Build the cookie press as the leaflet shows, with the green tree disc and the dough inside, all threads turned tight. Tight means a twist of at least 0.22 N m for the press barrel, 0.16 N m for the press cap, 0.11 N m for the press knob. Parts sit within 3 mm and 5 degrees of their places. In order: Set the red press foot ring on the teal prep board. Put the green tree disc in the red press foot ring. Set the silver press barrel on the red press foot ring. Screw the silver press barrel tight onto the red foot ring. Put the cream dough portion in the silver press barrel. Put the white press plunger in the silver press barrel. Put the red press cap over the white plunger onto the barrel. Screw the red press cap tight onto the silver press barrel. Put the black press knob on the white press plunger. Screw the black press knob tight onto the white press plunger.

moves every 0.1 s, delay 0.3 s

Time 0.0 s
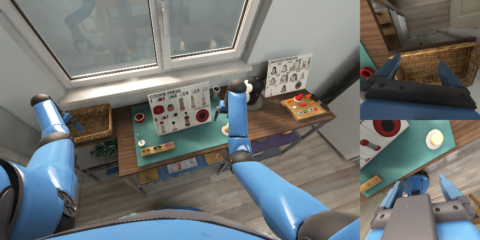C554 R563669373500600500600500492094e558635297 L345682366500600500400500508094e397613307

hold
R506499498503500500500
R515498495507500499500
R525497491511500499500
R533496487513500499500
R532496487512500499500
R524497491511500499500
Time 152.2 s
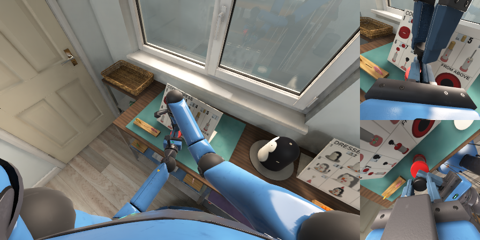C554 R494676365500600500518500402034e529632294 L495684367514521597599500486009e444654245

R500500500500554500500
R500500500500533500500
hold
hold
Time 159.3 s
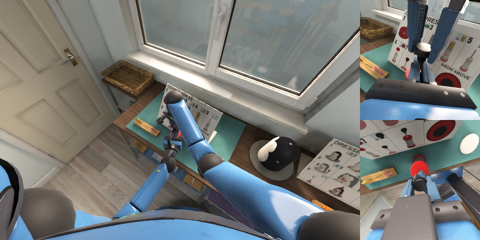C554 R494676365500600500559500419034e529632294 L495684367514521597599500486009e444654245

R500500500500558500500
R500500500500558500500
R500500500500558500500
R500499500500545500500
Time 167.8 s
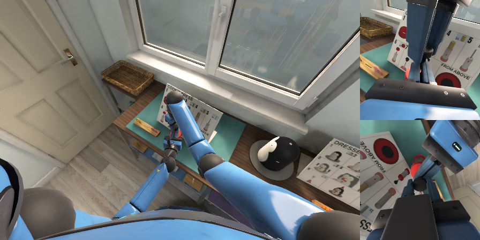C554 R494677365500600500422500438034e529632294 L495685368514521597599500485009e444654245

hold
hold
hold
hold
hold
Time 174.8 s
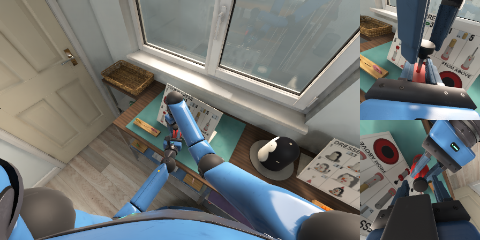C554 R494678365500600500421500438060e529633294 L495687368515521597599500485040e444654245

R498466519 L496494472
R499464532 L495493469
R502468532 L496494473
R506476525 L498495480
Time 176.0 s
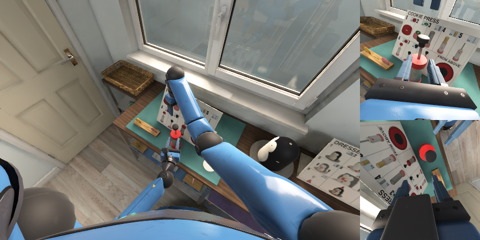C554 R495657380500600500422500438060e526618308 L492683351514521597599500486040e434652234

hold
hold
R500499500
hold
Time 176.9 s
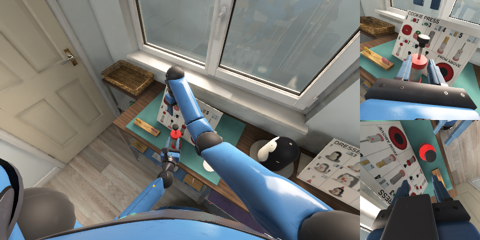C554 R495657380500600500422500438060e526618308 L492683351514521597599500486040e434652234

done
